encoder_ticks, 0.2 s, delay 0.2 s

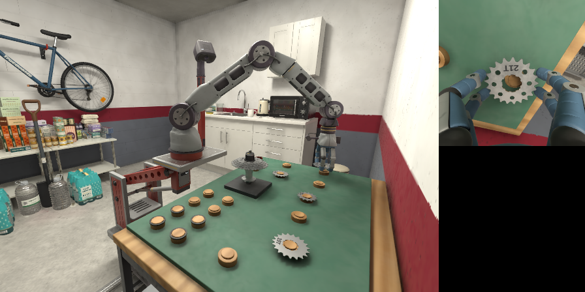R joints -30 48 83 0 48 -82, 858 322 60, 1 1 -100, -37 93 0, 80, tips 18 -49 147, 18 47 146, -18 47 147, -18 -47 147. Torso joints 391. Camera 994 -658 359, -59 77 -24, 80 61 1
1712,2589,2997,2047,2597,1112,80,18,-49,147,18,47,146,-18,47,147,-18,-47,147,391

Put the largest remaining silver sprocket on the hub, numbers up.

1749,2469,3137,2043,2581,1104,77,18,-48,147,18,45,147,-18,46,147,-18,-44,147,391
